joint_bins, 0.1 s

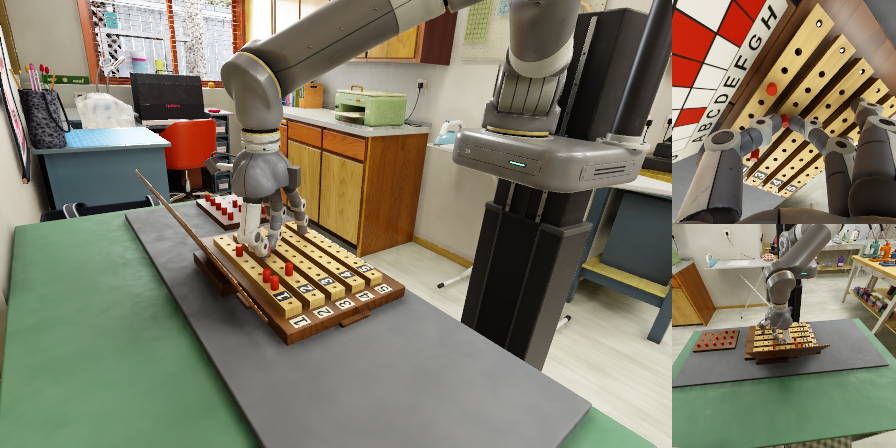R joints -39 64 -62 97 40 73 74, 620 -47 75, -5 -5 -100, -73 -68 7, 6, tips 0 -14 173, 30 96 176, 0 15 177, -30 95 176. Torso joints 845. Camera 817 528 362, -47 -80 -37, -87 49 6

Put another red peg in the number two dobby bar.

128 128 128 128 127 128 128 17 128 126 128 128 128 128 128 130 128 128 128 128 128
